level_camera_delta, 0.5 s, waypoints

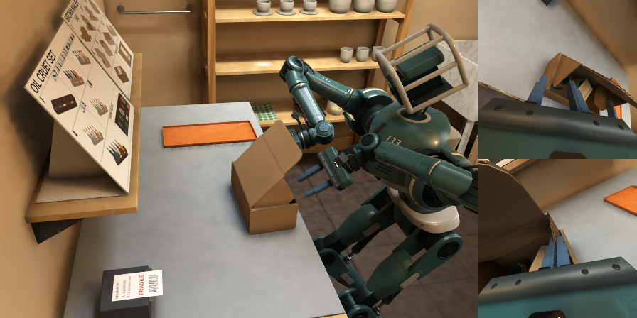R 101 737 1163, -95 29 -11, -7 14 99, 3. L 207 702 928, -78 63 -1, -34 -41 85, 40. Base. Camera 1728, 2 55 83, 100 -3 0

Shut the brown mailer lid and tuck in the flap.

R499501500500500499502 L504484480580517471500 B500500500
